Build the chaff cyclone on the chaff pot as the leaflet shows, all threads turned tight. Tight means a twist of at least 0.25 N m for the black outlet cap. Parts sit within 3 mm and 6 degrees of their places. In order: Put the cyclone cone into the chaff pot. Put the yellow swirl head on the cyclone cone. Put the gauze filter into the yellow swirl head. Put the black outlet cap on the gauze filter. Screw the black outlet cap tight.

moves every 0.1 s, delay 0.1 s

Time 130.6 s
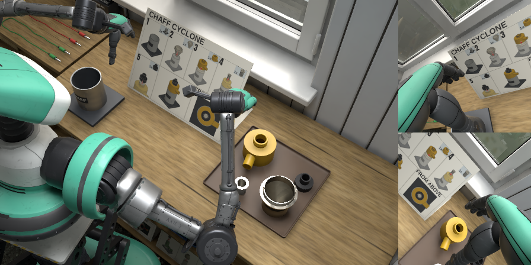C555 R523750438500600500537501593096t515488623i521606624m504606625r487607622l472604602e511757352 L446733489500600500461500408096t515512623i521394624m504394625r487393622l472396602e355702489

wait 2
Ri501500500r500489501l500498501
Ri502500500m501500500r500458494l502476507
Ri502500500m502500500r502437467l506446496
Rm502500500r503450448l507439468
Rl505462455
Rl501489465
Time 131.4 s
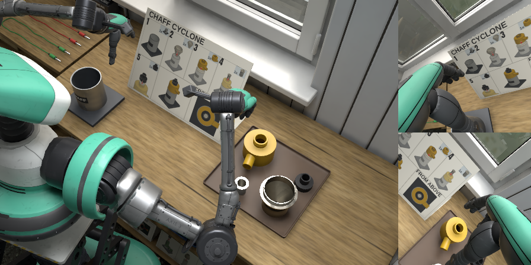C555 R523750438500600500537501593096t515488623i523606624m506606625r490540580l478541586e511757352 L446733489500600500461500408096t515512623i521394624m504394625r487393622l472396602e355702489

Rl500500486
Rr500501495l501500495
Rl501501497 B500505498
Rl500501497 B500517494
Rl500501499 B500532488
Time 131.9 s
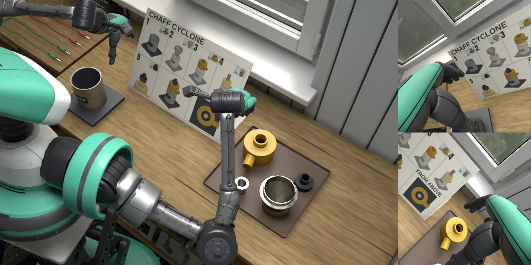C555 R522750438499600500538501593096t515488623i523606624m506606625r490540567l479538560e509757352 L446733489500600500461500408096t515512623i521394624m504394625r487393622l472396602e353702490

B500545483
B500551480
B500549481
B500540484
B500526490
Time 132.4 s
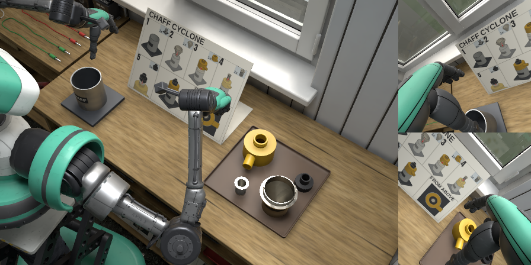C555 R502749440500600499543500590096t515488623i523606624m506606625r490541566l479539560e485757354 L429733496501600500456500410096t515512623i521394624m504394625r487393622l472396602e338702501

hold
hold
hold
hold
hold
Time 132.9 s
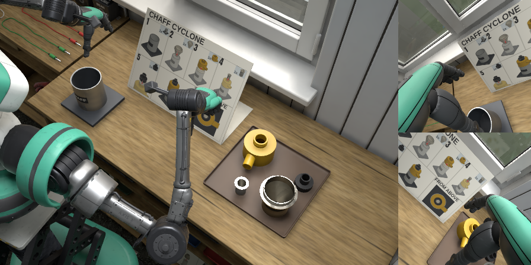C555 R501750439499600500544501590096t515488623i523606624m506606625r490541566l479539560e483757355 L428733496500600500455500411096t515512623i521394624m504394625r487393622l472396602e337702503

hold
hold
hold
hold
hold
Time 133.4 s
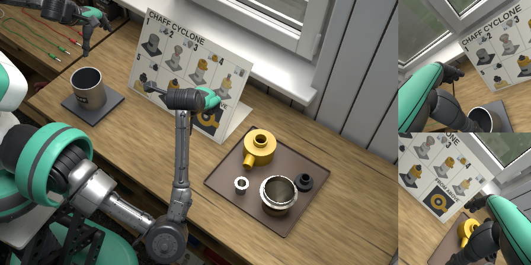C555 R500750439500600500544501590096t515488623i523606624m506606625r490541566l479539560e483757355 L427733496500600500455500411096t515512623i521394624m504394625r487393622l472396602e336702503

hold
hold
R500500501500499500500
R501502503499497501500
R502503506498494502500e504499506
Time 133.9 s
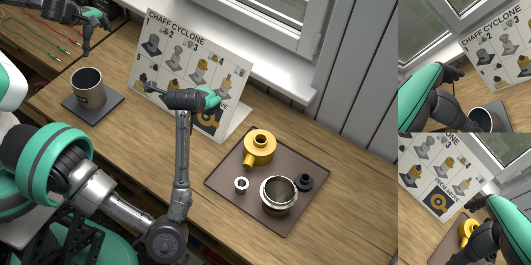C555 R500750440500600499543501590096t515488623i523606624m506606625r490541566l479539560e483756355 L427733496500600500455500411096t515512623i521394624m504394625r487393622l472396602e336703503

R502503508497492502500e505500508
R503503510497491502500e506498511
R504505511497489502500e506497510
R504506511497487502500e507495512
R506506512496486502500e508494513
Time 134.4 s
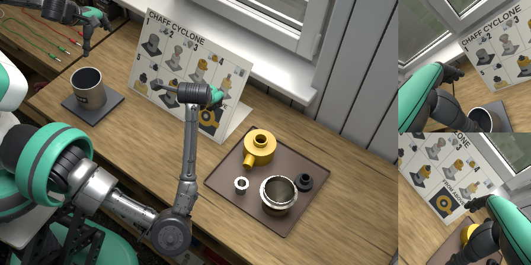C555 R502753444496600494528507596096t515488623i523606624m506606625r490541566l479539560e486755360 L427733496500600500455500411096t515512623i521394624m504394625r487393622l472396602e337703503

R507506513496485502500e508492513
R509506512496485503500e508490514
R511507511496485503500e508489513
R514506509496485502500e508487513
R517507507497485502500e507486511
